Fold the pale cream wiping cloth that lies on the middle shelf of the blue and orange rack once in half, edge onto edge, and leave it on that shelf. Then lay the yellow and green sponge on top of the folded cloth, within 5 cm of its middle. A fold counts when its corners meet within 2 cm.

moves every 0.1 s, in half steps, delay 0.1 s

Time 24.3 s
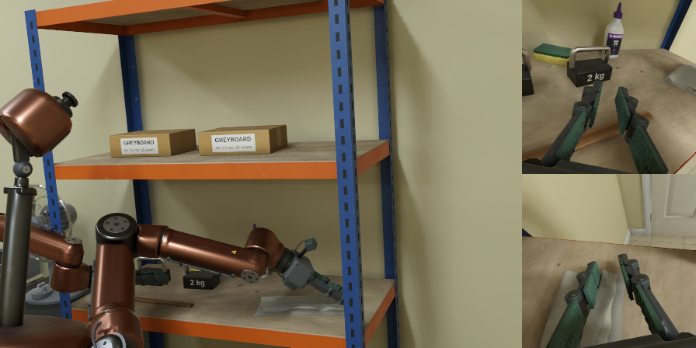C509 R545643628579561510508507401032e398590616 L416635671582524552552507415024e279584656

hold
R500498500
R502500500
R504498498
R502496500500500500484
R498494500e540490500
R496494500
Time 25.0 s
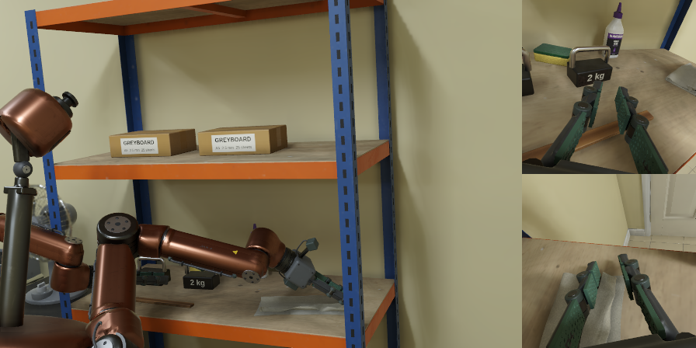C509 R546643628579561510508507401032e399590616 L416635671582524552552507415024e279584656

hold
hold
hold
R496498502498500500484
hold
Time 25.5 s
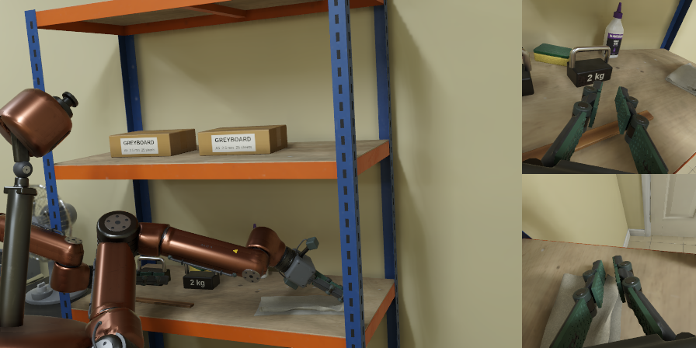C509 R546642628579561510508507401016e399589616 L416635671582524552552507415024e279584656

hold
hold
hold
hold
hold
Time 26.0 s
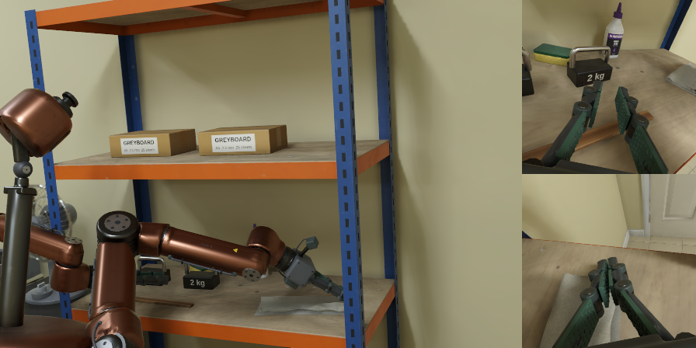C509 R545642628579561510508506400001e399589616 L416635671582524552552507415024e279584656

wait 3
R496498500502500502500
R498496496506502504500
R500494492512506505500
R501492486518510509500
R503494480525512511500
